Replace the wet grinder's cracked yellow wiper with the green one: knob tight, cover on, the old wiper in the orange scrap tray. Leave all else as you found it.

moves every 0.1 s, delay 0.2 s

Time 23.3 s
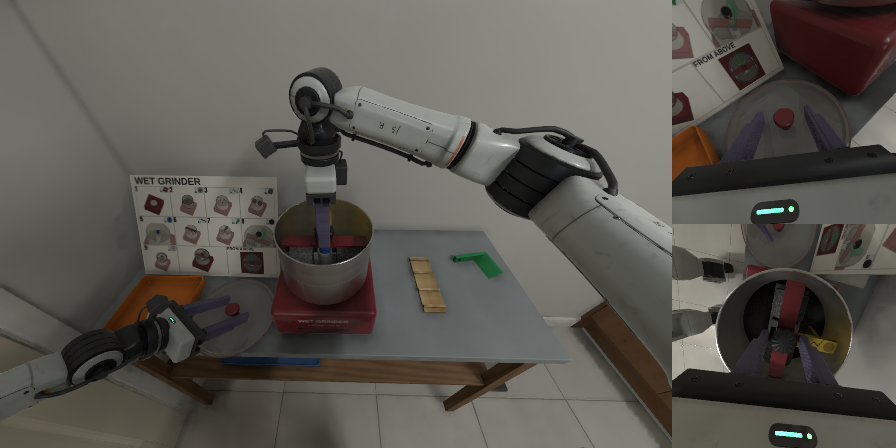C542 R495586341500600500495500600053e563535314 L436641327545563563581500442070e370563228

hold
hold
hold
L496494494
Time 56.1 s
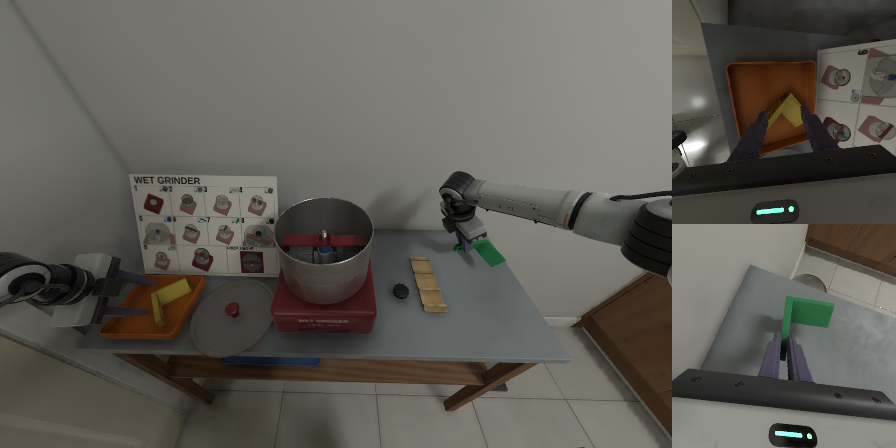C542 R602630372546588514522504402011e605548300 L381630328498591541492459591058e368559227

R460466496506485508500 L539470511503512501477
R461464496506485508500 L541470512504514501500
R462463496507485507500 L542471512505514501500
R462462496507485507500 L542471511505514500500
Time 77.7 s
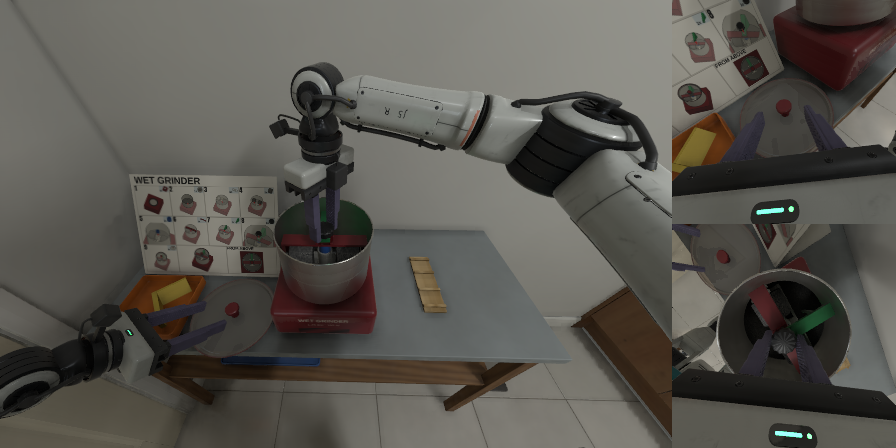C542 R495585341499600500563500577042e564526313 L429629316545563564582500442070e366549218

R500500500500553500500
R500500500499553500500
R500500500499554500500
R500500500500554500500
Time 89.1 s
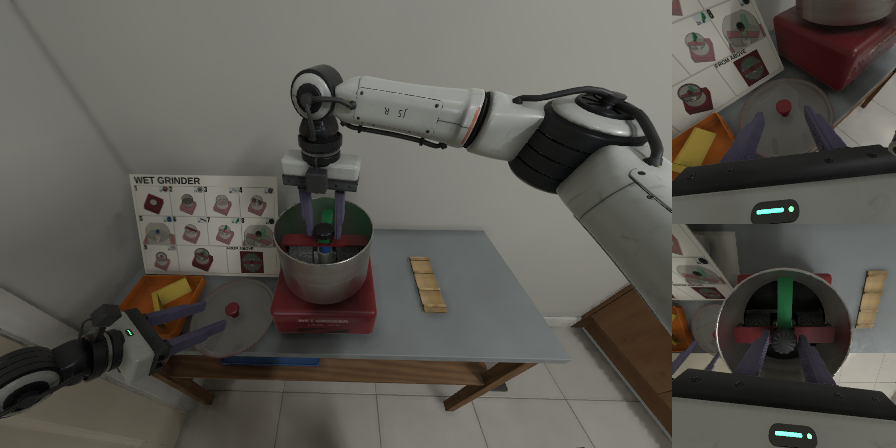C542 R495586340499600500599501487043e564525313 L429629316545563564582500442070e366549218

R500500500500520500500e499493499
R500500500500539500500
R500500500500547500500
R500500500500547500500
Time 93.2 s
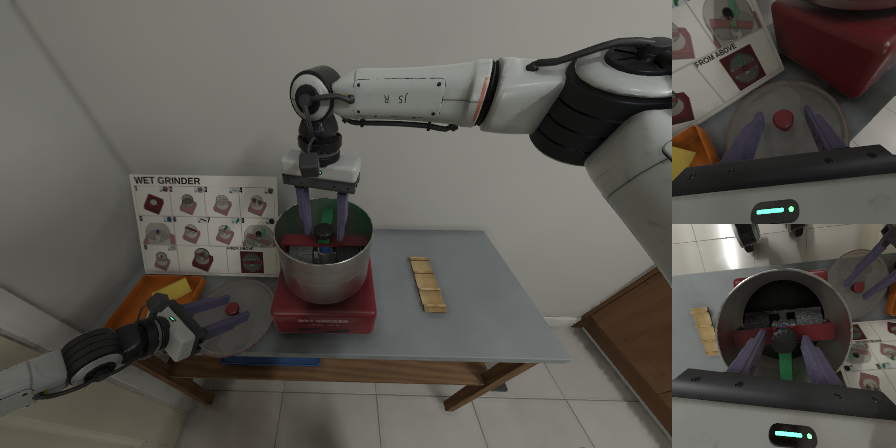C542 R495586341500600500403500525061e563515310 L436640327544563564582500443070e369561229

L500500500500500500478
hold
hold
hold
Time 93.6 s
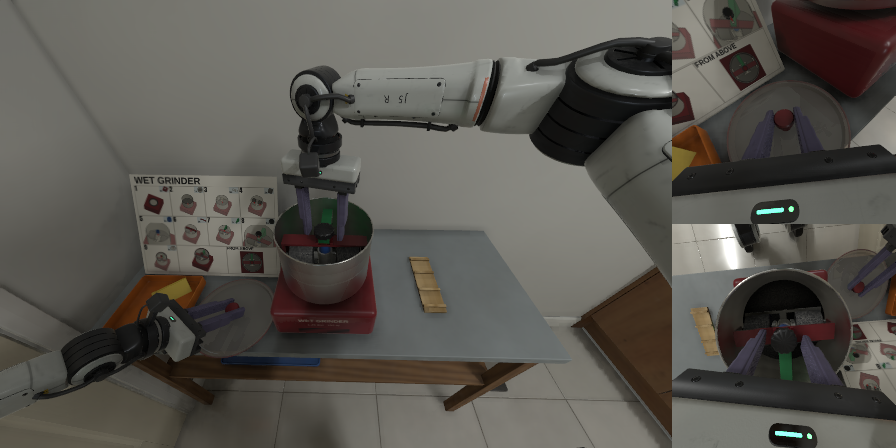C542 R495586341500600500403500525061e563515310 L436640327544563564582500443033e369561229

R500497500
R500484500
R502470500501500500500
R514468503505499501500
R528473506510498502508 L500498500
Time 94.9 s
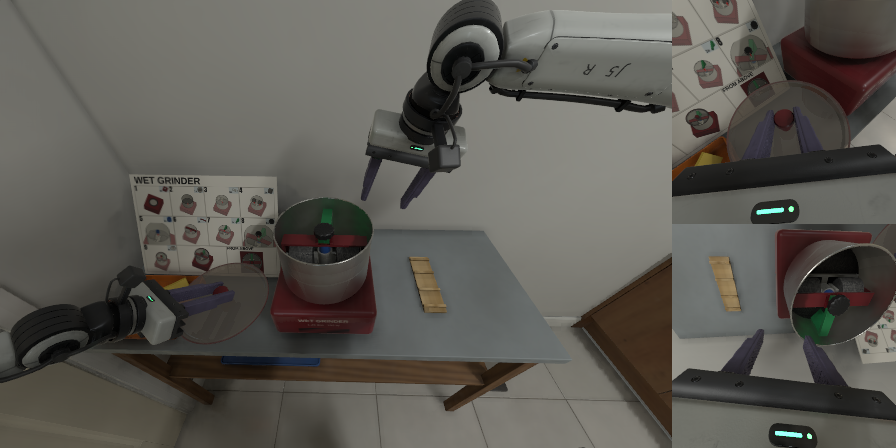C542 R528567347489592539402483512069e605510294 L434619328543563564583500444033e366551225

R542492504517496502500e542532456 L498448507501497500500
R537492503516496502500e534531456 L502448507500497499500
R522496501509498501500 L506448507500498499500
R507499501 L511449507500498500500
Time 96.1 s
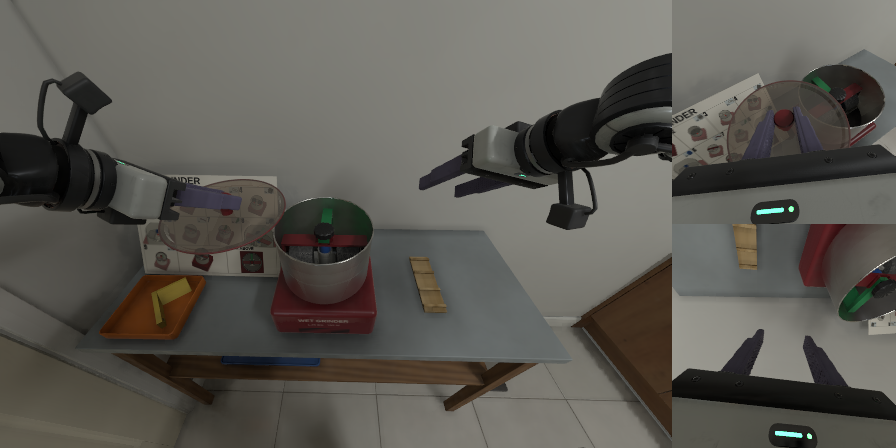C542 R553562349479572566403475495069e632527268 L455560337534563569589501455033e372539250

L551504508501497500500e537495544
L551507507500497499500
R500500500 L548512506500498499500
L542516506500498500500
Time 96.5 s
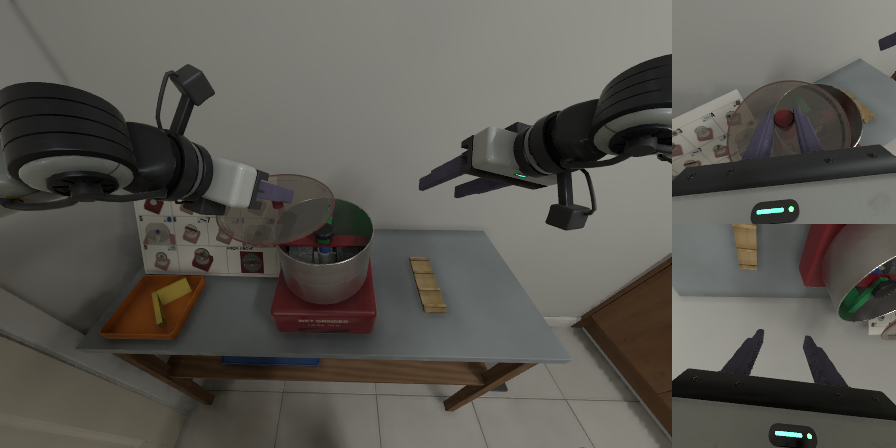C542 R553562349479572566403475496069e632526268 L478559341532563571591500459033e387536272

L526522504
L510525501
L501517500
hold
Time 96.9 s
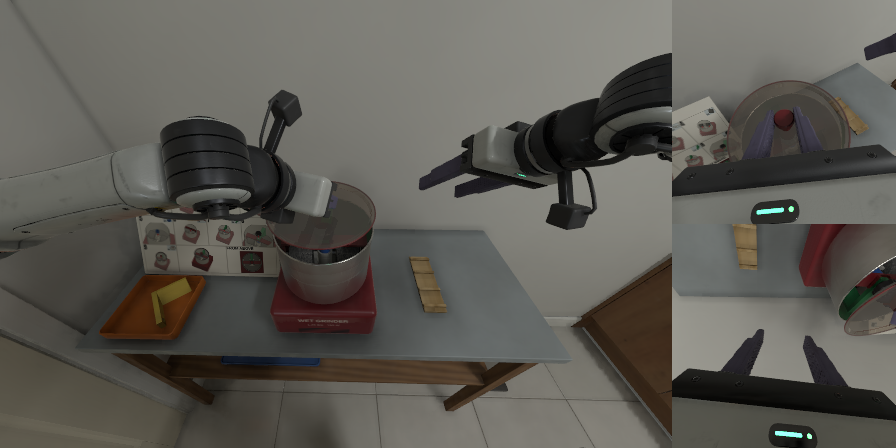C542 R553562349479572566403475496069e631526268 L495567344529563572593500462033e403539284

hold
hold
hold
L499501499
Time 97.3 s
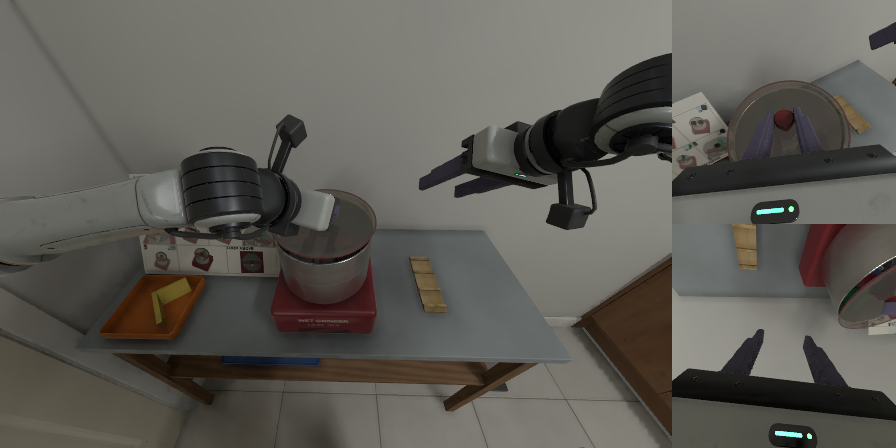C542 R553562349479572566403475495069e632527268 L496571344530563572592500462033e403541284

L500502498501500500500
L500502498
L499502499
L499503500
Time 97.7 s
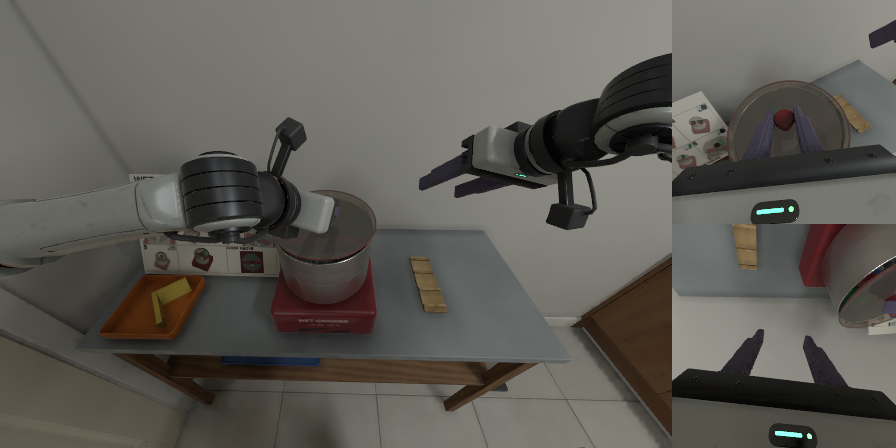C542 R553562349479572566403475495069e632527268 L496572343530563572592500462033e403542284

L500504500
L500504500
L500504499
L500505499
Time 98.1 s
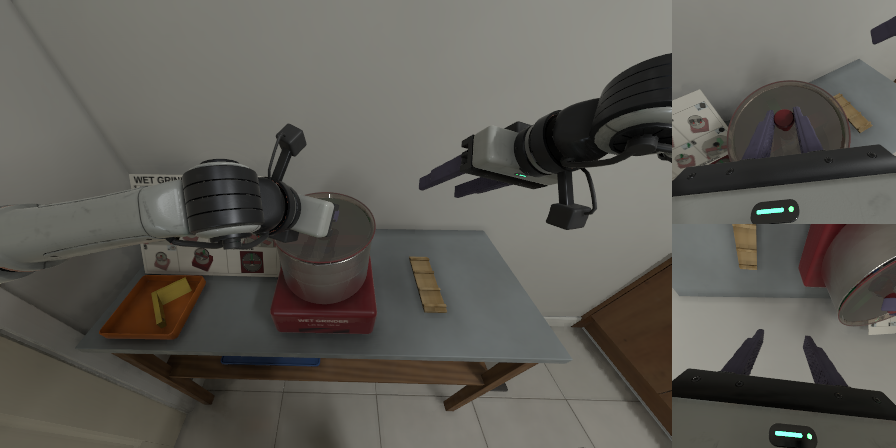C542 R553562349479572566403475495069e632527268 L496573343530563572592500462033e402543284

L500504500
L500502500
hold
hold
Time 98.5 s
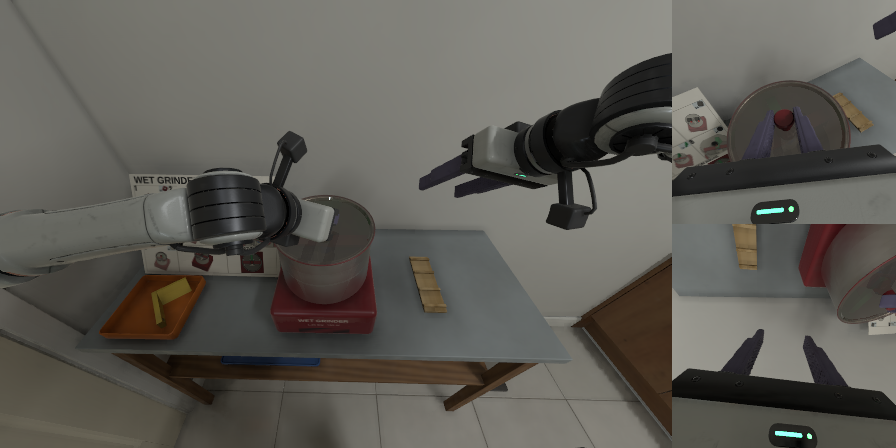C542 R553562349479572566403475495069e632527268 L496575343530563572592500462033e402544283

L500501500500501500537
hold
hold
L500500500
hold
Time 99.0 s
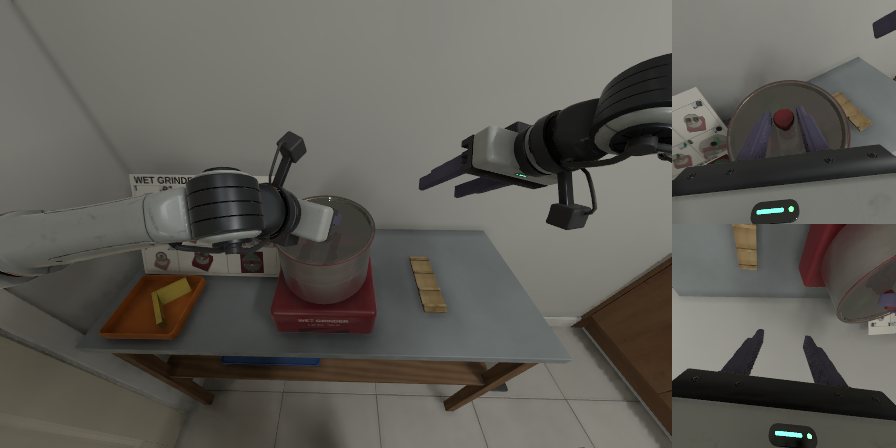C542 R553562349479572566403475495069e632527268 L496576343530563571592500461054e402544283

hold
L498495495
L494487486
L491479478e491485495
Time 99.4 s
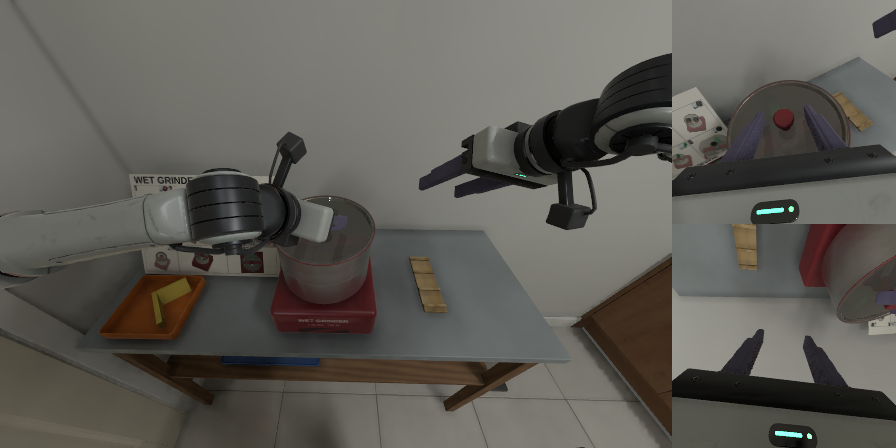C542 R553562349479572566403475495069e632527268 L496575343530563572592500461070e402544283

L489475474e490481494
L488472473
L488471473
L489471473
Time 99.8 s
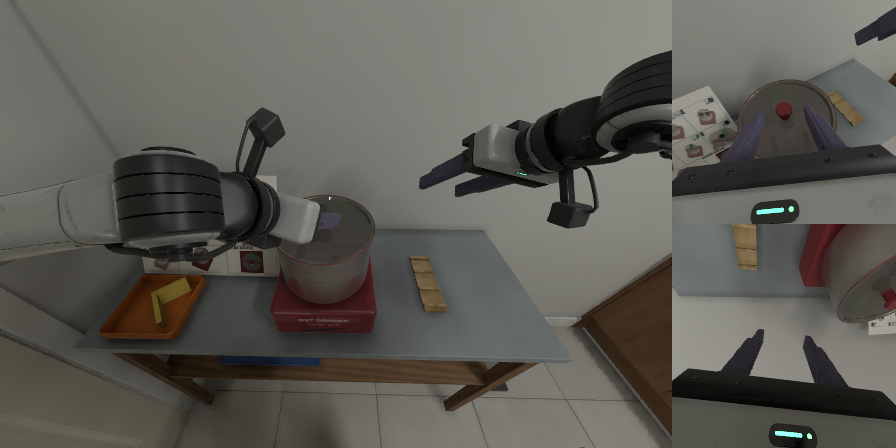C542 R553562349478572566403475495069e632527268 L492566333531562572592500461070e398539281

L489470473
L491478479
L496490490
hold
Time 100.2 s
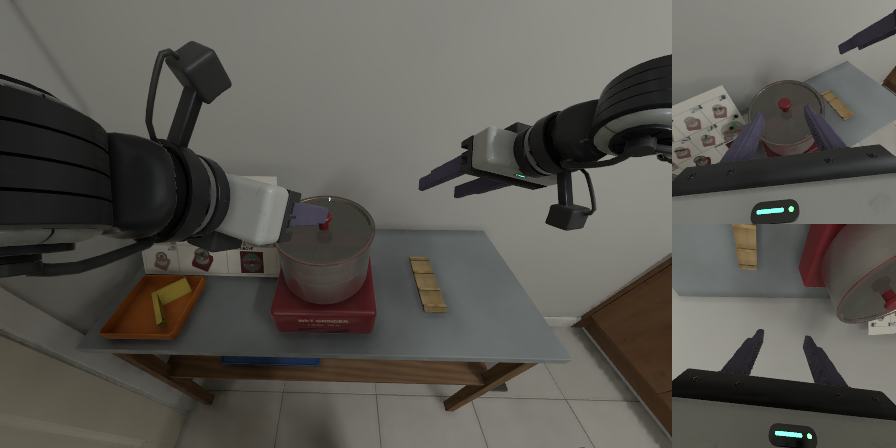C542 R553562349478572566403475495069e632527268 L487554322531562572592500461070e394531277

hold
hold
hold
hold
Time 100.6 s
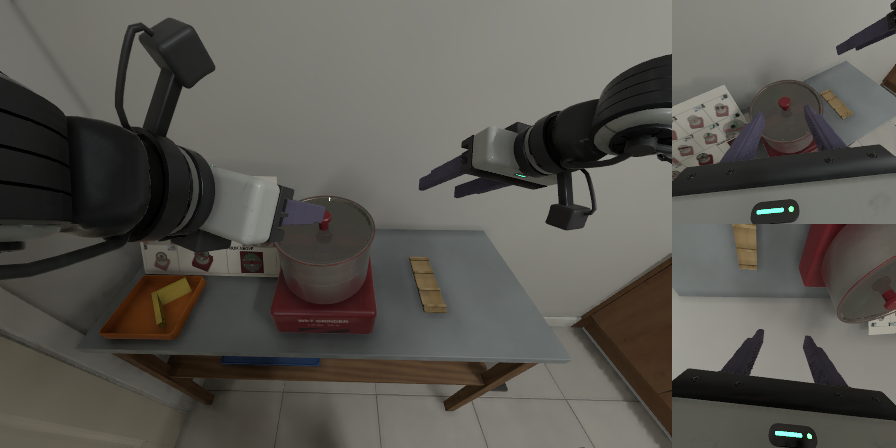C542 R553562349479572566403475495069e632527268 L486552320530563572592500461070e393529276

hold
hold
hold
hold
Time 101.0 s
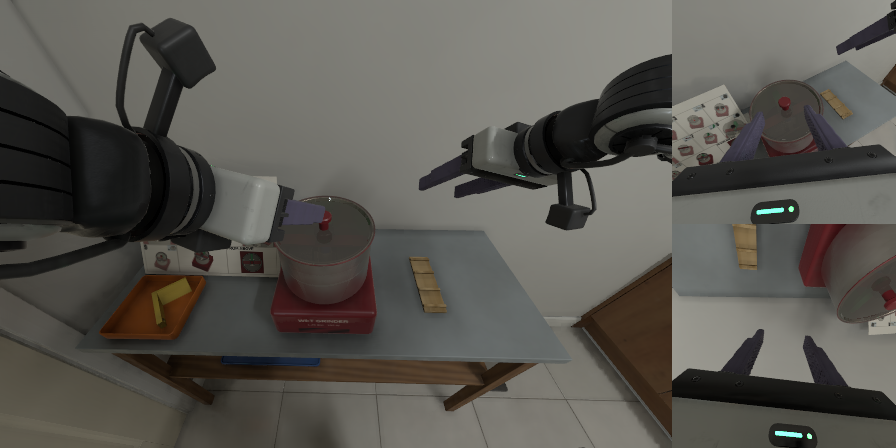C542 R553562349479572566403475495069e632527268 L486552320530563572592500461070e393529277

hold
hold
hold
hold
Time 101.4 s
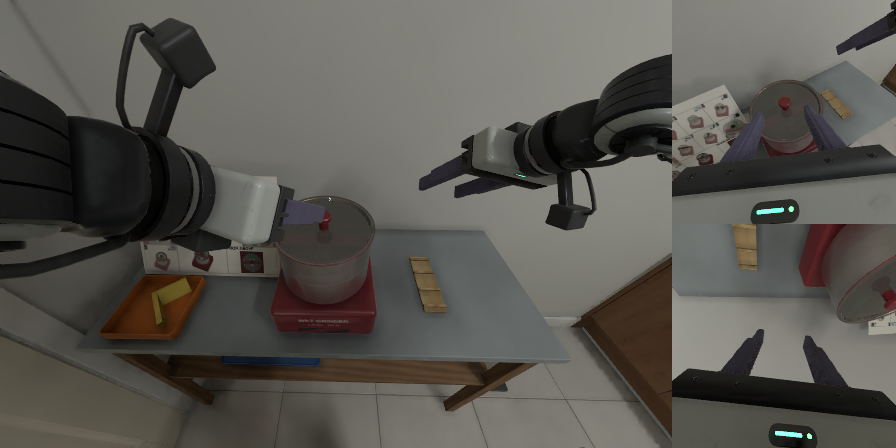C542 R553562349479572566403475495069e632527268 L486552320530563572592500461070e393529277

done
